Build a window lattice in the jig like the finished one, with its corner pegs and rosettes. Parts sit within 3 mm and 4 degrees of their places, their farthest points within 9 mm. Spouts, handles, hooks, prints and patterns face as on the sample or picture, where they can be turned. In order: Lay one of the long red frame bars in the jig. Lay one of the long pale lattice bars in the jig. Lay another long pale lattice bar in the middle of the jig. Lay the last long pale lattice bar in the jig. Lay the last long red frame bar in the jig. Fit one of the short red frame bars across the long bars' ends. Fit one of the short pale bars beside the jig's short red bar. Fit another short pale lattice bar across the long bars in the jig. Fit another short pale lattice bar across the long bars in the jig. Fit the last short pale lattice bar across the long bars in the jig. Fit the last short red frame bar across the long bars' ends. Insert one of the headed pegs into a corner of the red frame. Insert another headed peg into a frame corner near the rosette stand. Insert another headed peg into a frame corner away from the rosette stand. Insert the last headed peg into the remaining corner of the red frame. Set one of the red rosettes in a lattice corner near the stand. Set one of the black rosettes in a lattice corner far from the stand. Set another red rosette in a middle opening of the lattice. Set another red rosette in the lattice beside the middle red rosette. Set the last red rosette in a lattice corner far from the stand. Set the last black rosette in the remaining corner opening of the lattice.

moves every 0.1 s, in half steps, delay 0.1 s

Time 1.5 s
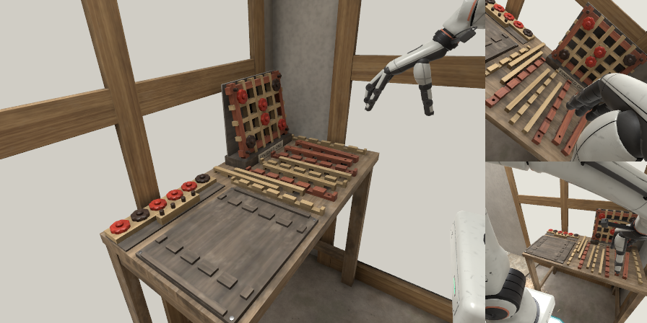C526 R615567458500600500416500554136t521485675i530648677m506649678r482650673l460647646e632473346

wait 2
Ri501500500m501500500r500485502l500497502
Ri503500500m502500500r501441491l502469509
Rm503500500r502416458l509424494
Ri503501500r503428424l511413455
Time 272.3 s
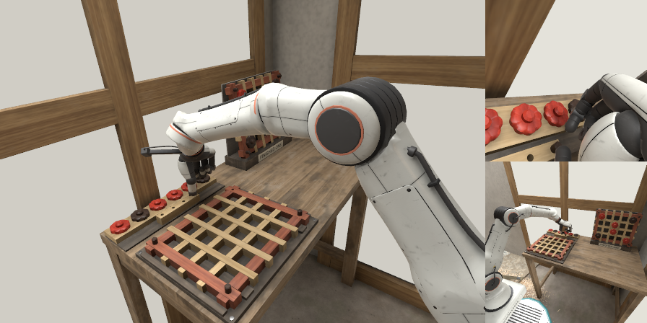C526 R452621442497600506488493599011t525544654i525591657m509562605r486557594l470555585e536534336

hold
hold
R501514498
R501528498
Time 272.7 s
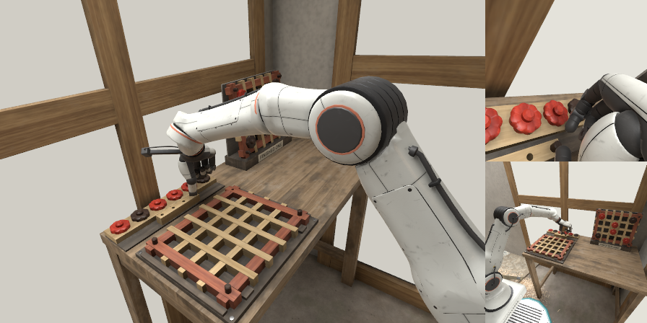C526 R452622442497600506488493599011t525544654i525591657m509562605r486557594l470555585e536534336

R500532500
R500522500
R501512498
hold
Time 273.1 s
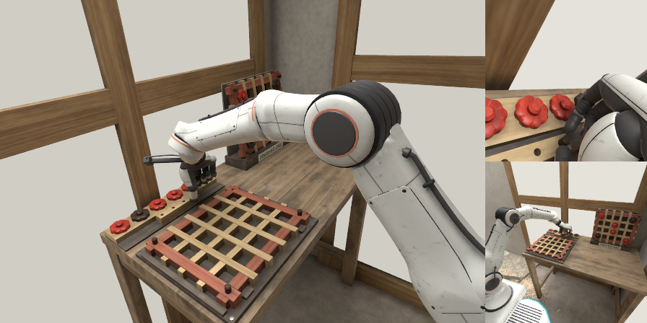C526 R452627442497600506488494599011t524544654i525591657m509562605r486557594l470555585e534535337

hold
Rt500501501i500498500
Rt500503501i500496500
hold
Rt500504500i500496500
Ri500496500
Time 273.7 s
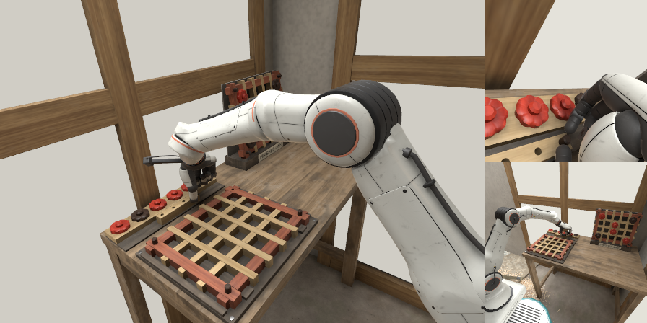C526 R452627442497600506488494599006t524547655i525587657m509561605r486557594l470555585e535535337

Rt500503500i500496500
Rt500503500i501496500
Rt500503500i501495500
Rt500503500i501495500
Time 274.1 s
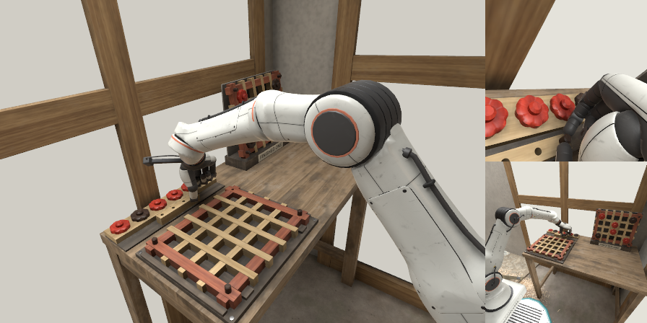C526 R452627442497600506488493599001t524550655i526582657m509562605r486557594l470555585e535535337

Rt500499499i500500499
Rt500501499i500498498m500500499r500500499l500501499
Rt501504498i501496497m500499495r500500496l501500496
R501496498t501504499
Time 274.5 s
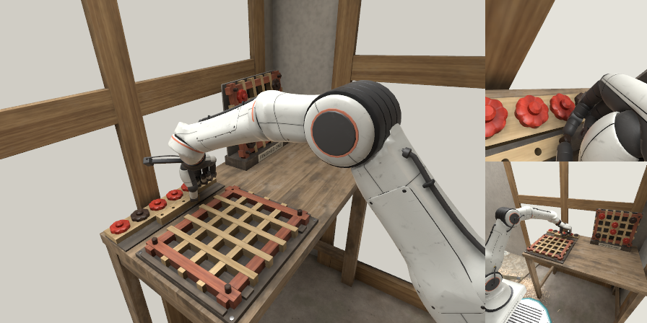C526 R452627442497600506488494599000t524550654i526581656m509561602r486557591l470555582e534535337

R501488498m500500495r500500496l501501496
R501478498i500496499m500500495r500500496l501501496
R501474498r500500496
R503474499m500500496r500501496l500501497
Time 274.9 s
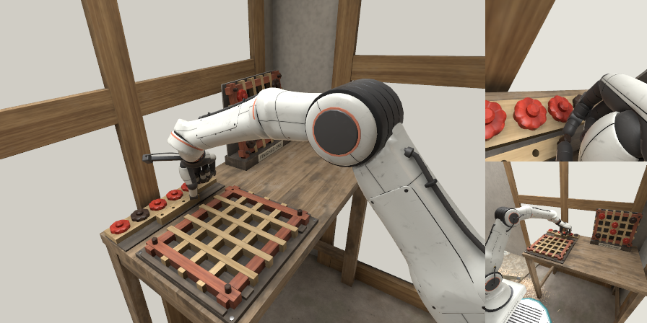C526 R452623441497600506488493599000t525550654i526581657m509561597r486557586l471556578e535534336

R503466499t500504498m500500496r500501496l500501497
R509458501
R537464505m500500496r500501496l500501497
R570476509
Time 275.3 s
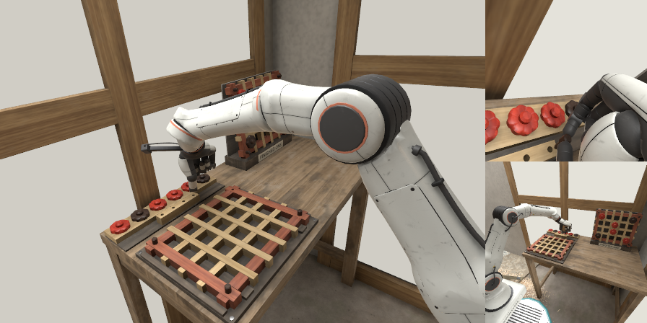C526 R458616442497600507488493599000t524550654i526581657m509561592r486558582l470558574e538532334

R591488513m500501497r499501497l500501498
R597496512m500502498r499502498l500501498
R593498510
R583500511
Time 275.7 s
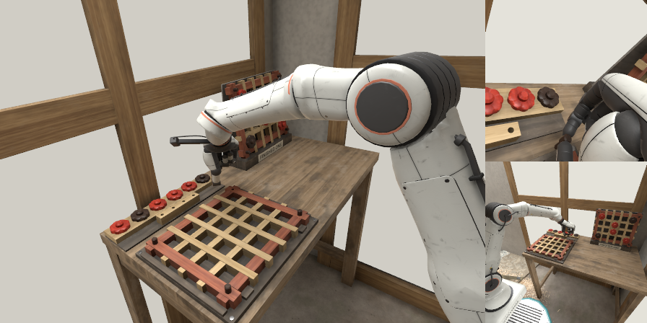C526 R476615445497600507488493599000t524550654i526581657m509563589r486560580l469559572e549525330

R559508507
R536516504
R514510500
R504502498
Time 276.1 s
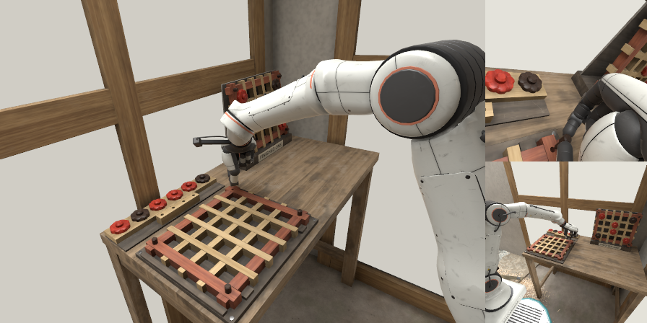C526 R484618446497600506488493599000t524550654i526581657m509563589r486560580l469559572e553523329

R501498498
hold
hold
R502504501506500502500
R502512501511500502500
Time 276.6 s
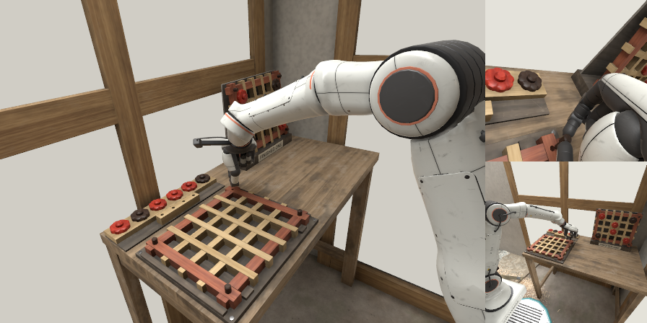C526 R485618446497600508488492599000t524550654i526581657m509563589r486560580l469559572e553523329

R501512498
R499506497
R501504498502498501500
R501504498
